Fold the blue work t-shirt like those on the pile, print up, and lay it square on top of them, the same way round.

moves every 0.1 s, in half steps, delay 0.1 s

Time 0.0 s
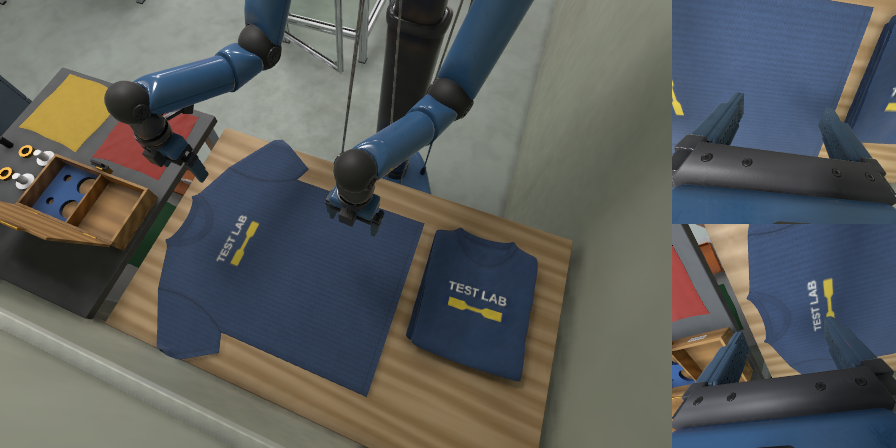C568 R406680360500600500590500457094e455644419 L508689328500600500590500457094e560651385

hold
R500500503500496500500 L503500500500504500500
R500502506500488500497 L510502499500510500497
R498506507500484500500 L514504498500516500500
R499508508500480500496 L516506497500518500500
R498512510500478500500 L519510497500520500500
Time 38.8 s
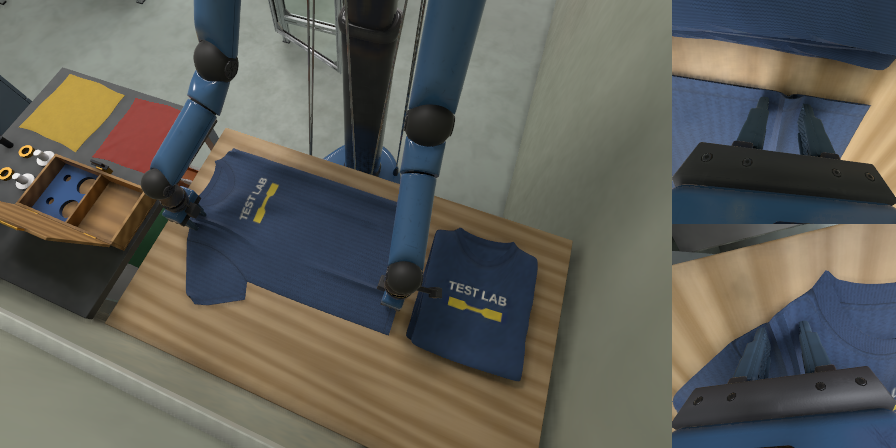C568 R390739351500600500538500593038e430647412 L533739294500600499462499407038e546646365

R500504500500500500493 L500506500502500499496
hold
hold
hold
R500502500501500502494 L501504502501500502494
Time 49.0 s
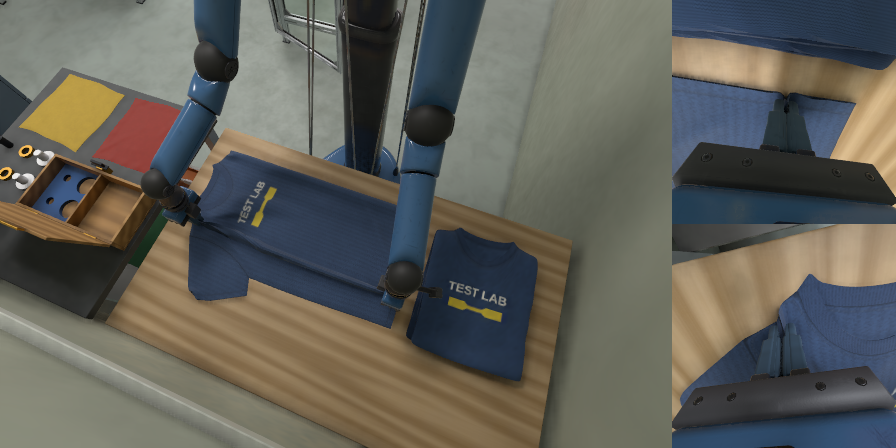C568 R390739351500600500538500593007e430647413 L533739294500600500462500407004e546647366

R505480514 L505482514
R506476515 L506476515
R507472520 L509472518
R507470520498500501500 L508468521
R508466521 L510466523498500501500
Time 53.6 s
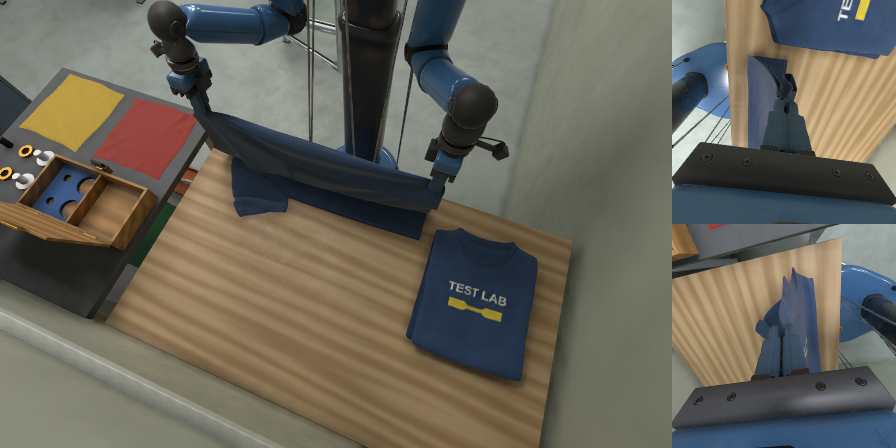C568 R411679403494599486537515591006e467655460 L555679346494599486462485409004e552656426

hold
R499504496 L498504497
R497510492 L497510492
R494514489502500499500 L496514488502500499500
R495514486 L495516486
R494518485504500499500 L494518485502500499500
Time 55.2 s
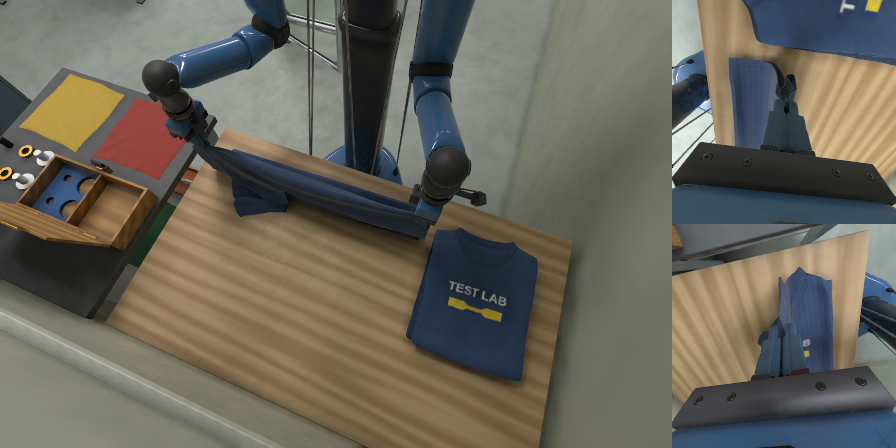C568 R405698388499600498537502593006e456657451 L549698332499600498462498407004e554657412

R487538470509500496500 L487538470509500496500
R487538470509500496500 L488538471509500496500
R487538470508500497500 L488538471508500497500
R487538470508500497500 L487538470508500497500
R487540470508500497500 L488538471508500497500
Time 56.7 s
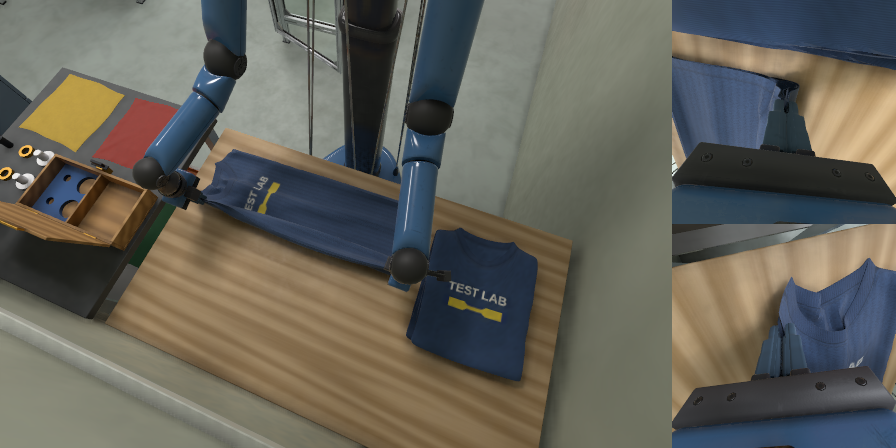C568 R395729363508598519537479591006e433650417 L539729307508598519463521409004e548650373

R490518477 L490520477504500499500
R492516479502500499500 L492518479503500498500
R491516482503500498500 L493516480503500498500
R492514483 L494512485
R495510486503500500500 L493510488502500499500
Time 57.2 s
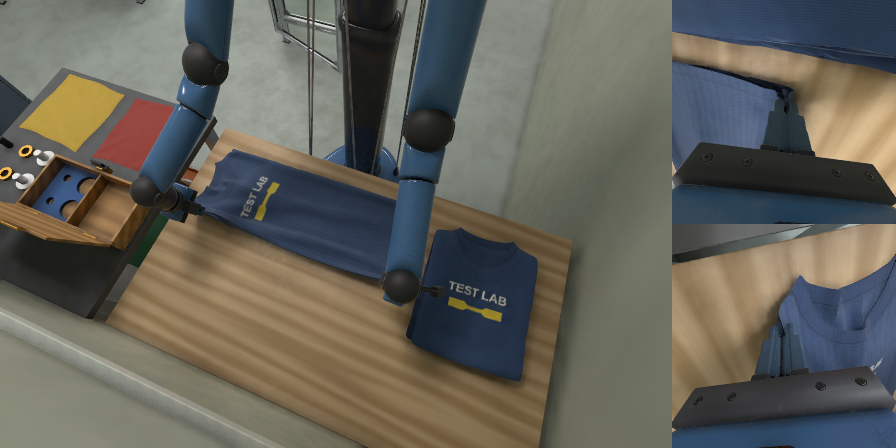C568 R392734357509597523537475590006e426642405 L536734301509597523463525410004e544643360

R497506490 L496508491
R498502494 L498504494
hold
hold
hold
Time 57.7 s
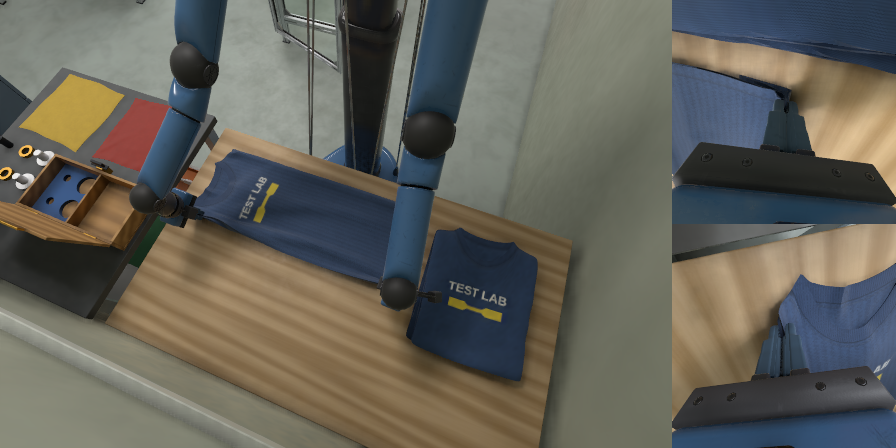C568 R392736355509597523537475590006e423638399 L536736300510597523463525410004e543639354

R498500501502500499500
R500500500502500499510 L500500500502500499510
R499498498498500501508 L499500498500500500500
R499500498496500501516 L500498497497500502518
R499498498496500501500 L502498499497500502500
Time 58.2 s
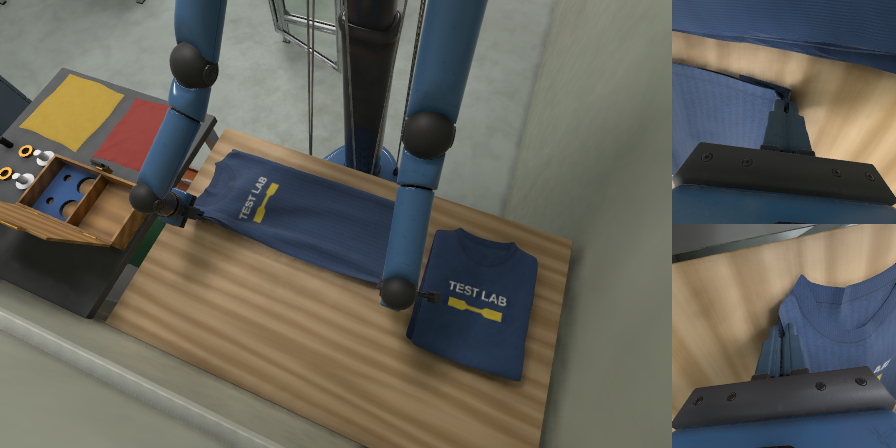C568 R391736355509597523537475590008e423638399 L535736299509597523463525410004e543639353

R499498498497500502500 L499498498496500501500
R499498496494500502500 L498498497494500502500
R498498494492500503500 L498498494492500503500
R497498490491500504500 L496498488489500506500
R494496482488500504500 L492498483488500504500
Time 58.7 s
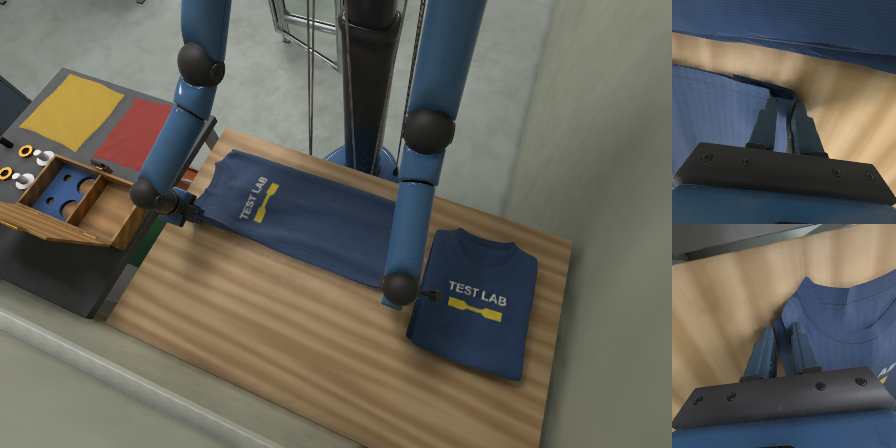C568 R391735354507598517537481591022e425641403 L535736298507598517463519409022e544642357

R492494479492500503500 L492494479492500503500
R490492477494500502504 L490490477497500502504
R490486477494500502500 L490484477494500502500
R491480482492500503508 L491478482492500503512
R495468486491500504500 L496470491491500504500
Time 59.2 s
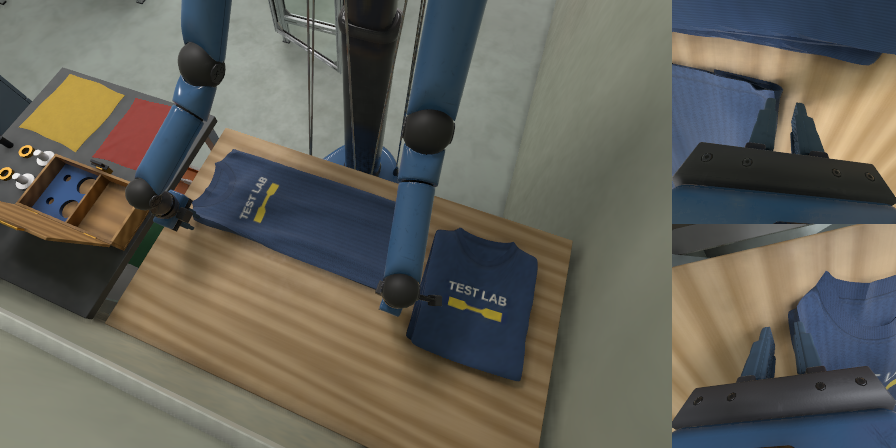C568 R388732347504600509538490592034e425641404 L532732291504599510462510408022e544642359

R499462496491500504508 L499462496488500504520
R502456503488500504500 L504458505488500504500
R503458510488500504500 L504458509491500504500
R503476508 L502476506494500502500
R501494502
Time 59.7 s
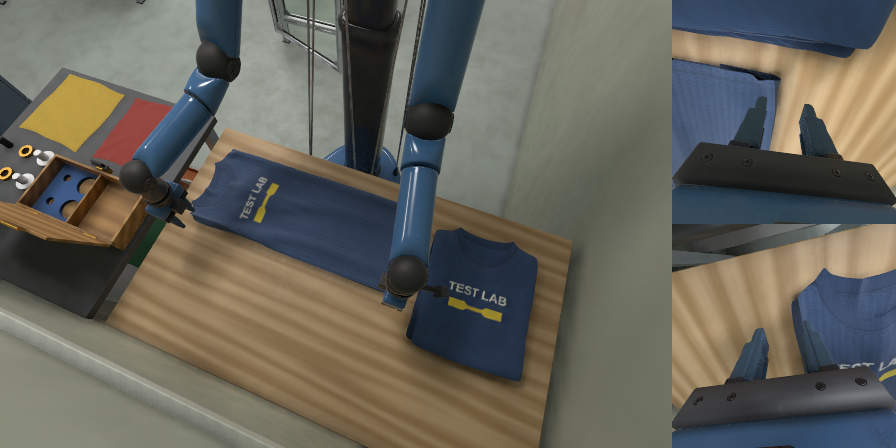C568 R388722348500600500538500593042e431647412 L533722292500600500462500407042e546648368

R499500498500500500500 L499502498
L499500498
hold
hold
hold
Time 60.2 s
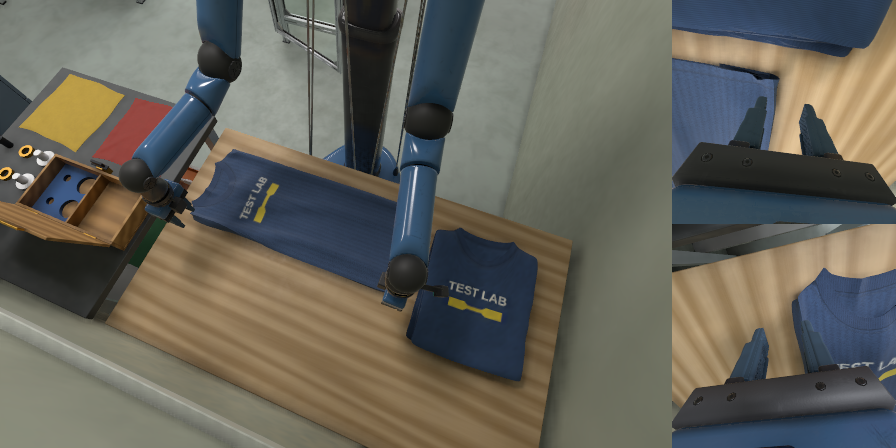C568 R388722347500600500538500593042e431648413 L532722292500600500462500407042e546648369

L502498503
R498498501 L502498503
hold
R501500502 L500500500
hold
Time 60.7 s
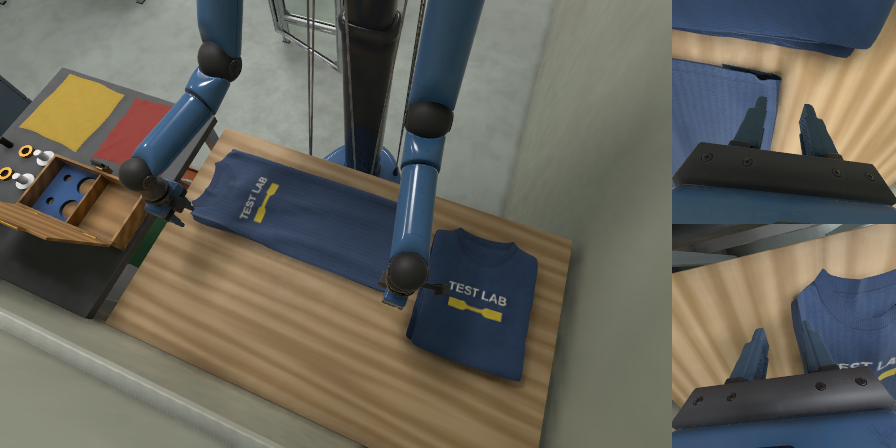C568 R388722348500600500538500593042e431648414 L533722292500600500462500407042e547649370

hold
R512498499500492500500 L492498513500492500500
R524500495500486500503 L484498525500486500503
R531500494500482500500 L480500533500482500500
R534500495500480500504 L479500536500480500504
R537500492500478500500 L477500540500478500500
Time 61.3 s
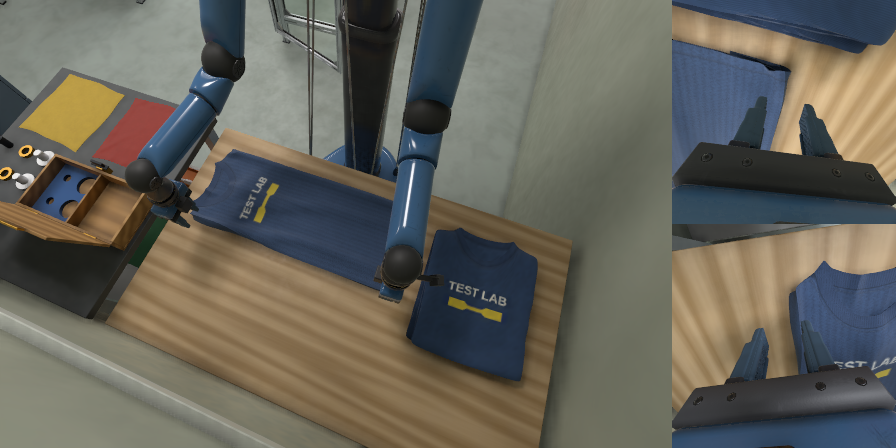C568 R394722347500600500527500596046e434649415 L529722298500600500473500404046e546651376

R541500492500476500500 L475500544501476502500
R544500492500476500500 L470502547501476502500
R547500492500474500504 L469502548500474500504
R548500491500472500500 L467500552500472500500
R550502490499470498500 L466500555500470500500
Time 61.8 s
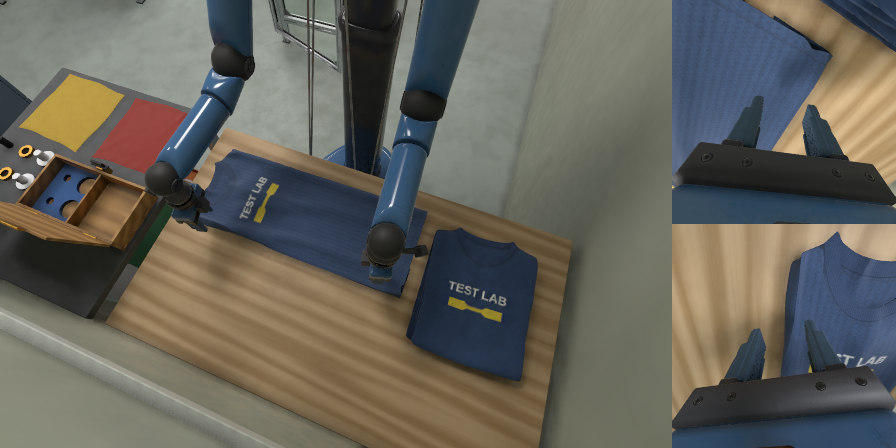C568 R404722345499600500506500600050e438651416 L522722309500600500494500400050e546654385

R553502490499468498500 L466502558500468500500
R556502491500468500505 L464504559501468502505
R559504488500466500500 L463504560501468502500
R559504488500466500500 L463504560500466500500
R559504488500466500500 L461506562500466500500
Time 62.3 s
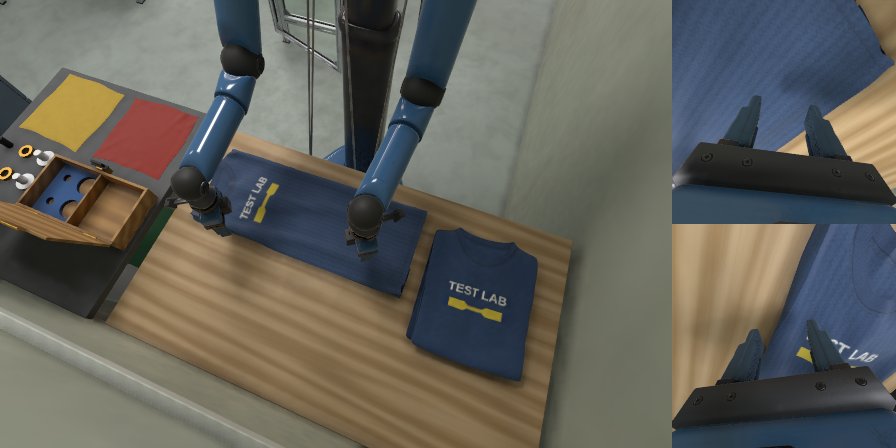C568 R419723342499600500475500597055e443652417 L512723325500600500524500403055e548657397

R559506488500466500504 L461506562501466502505
R557506490502466499500 L462506563501466502500
R557506490500466497503 L464506562501466502500
R557508490499468498500 L463508560501466502500
R556508488500468500500 L463508558500466500504
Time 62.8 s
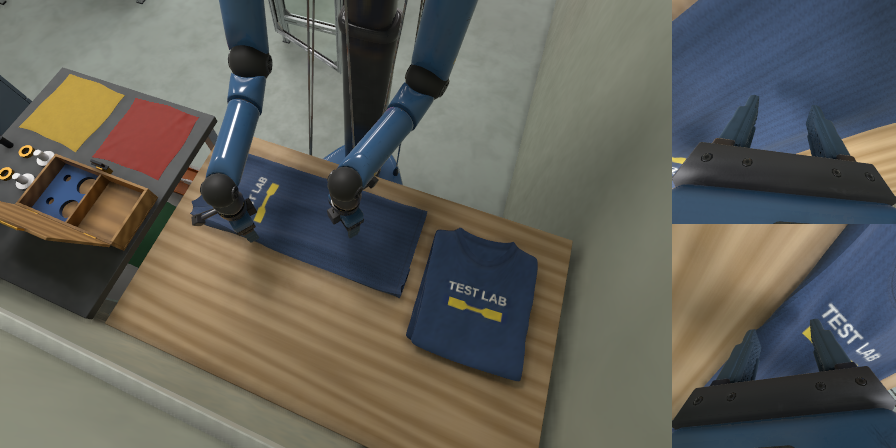C568 R436724338500600500445500584062e448652416 L502725343500600500554500416060e551657405

R554508489500468500500 L465508556500468500500
R552508489499470498504 L466510555501470502500
R550508490499472498500 L468510554501470502500
R547508490500472500500 L468510551501472502503
R544510492500474500500 L470510547501474502500
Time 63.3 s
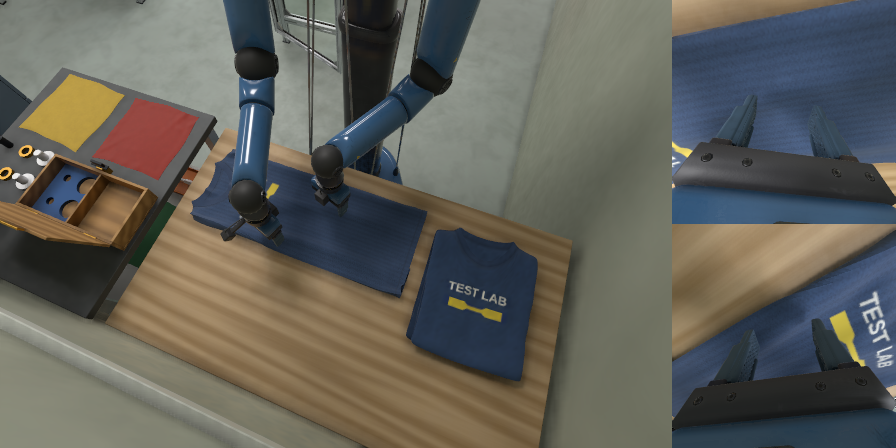C568 R451727335500600500423500564066e452651413 L492727358500600500577500437064e554657408

R541510492500476500503 L472508543501476502500
R538508491500478500500 L474508539500478500500
R535506494499480498500 L478508537500480500503
R531508494499482498500 L480508533501482502500
R525506496500486500500 L483506528501486502500
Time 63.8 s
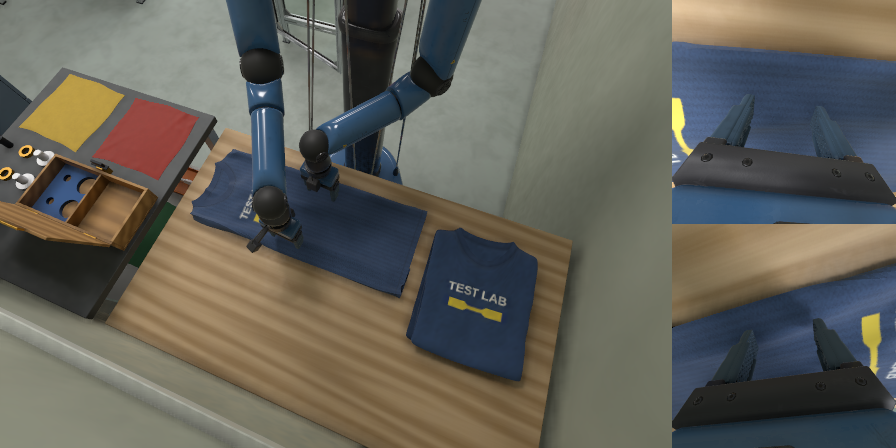C568 R462730333500600500410500544069e456649410 L485730370500600499590499456070e554657408

R516502498500492500500 L489502516500492500500
L496500505
hold
L500500500
hold
hold
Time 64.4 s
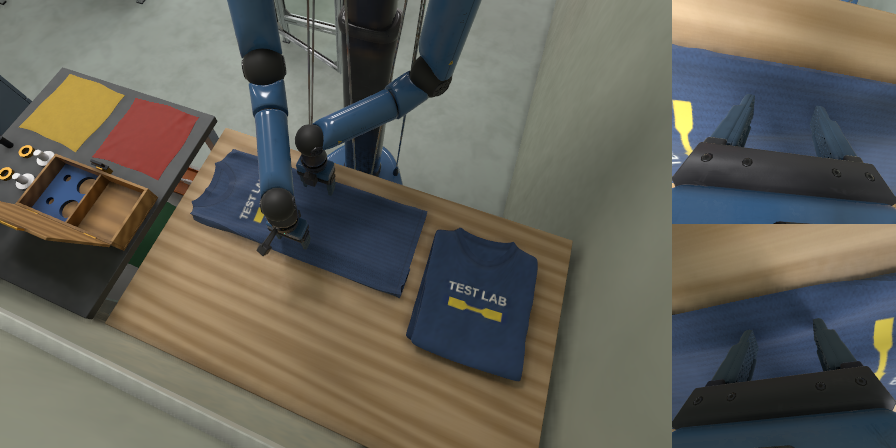C568 R465731332500600500407500538069e457649409 L482731374500600500593500462070e554657408

R499502498 L499500498
hold
L499500498
hold
hold
hold
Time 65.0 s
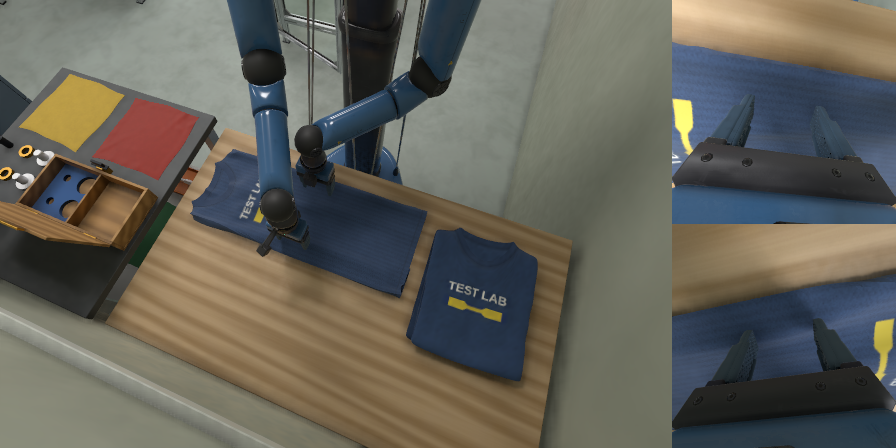C568 R465731332500600500407500538069e457648408 L482731374500600500593500462070e553657408

R500502500 L503502500
R503506500 L504506499
R503512500 L503512500
R500516500 L501516502
R500518500 L500520500
R500520500 L500522500
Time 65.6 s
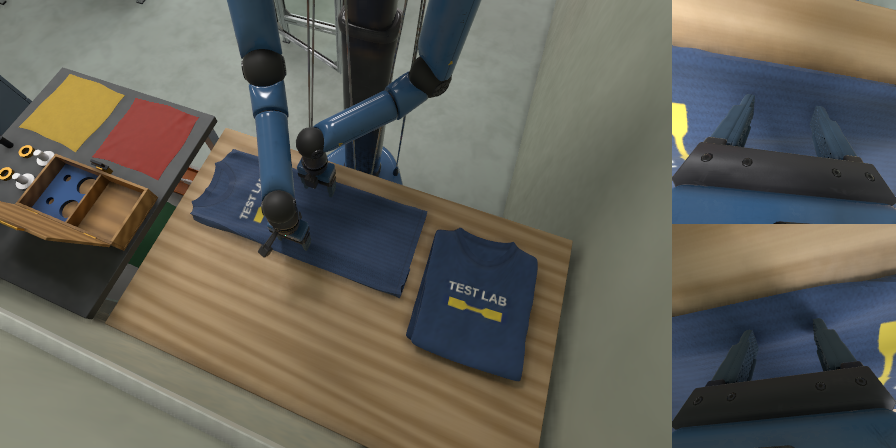C568 R466733332500600500407500538069e457648407 L483734374500600500593500462070e553657408

R500520500 L500520500
R500518500 L500516500
R500514500 L500512500
R500508500 L500508500
L500504500
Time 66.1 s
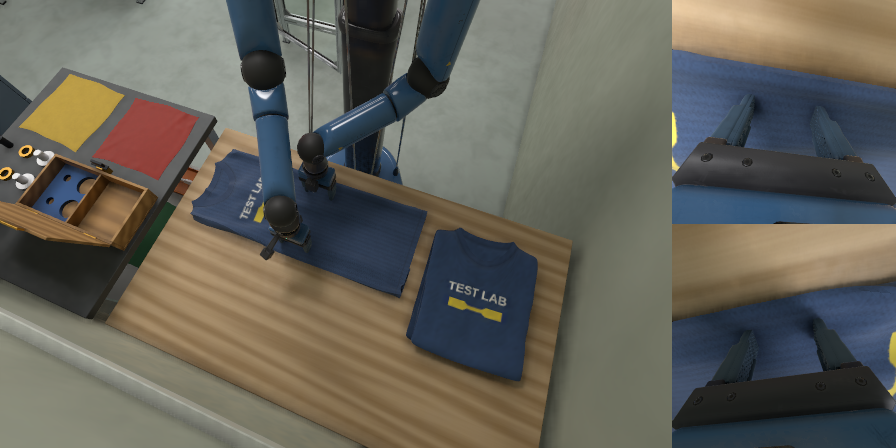C568 R466739332500600500408500538069e458647404 L483739374500600500593500462070e552657407

hold
R500502500500500500493 L500504500500500500492
hold
L500502500
R500502500500500500504
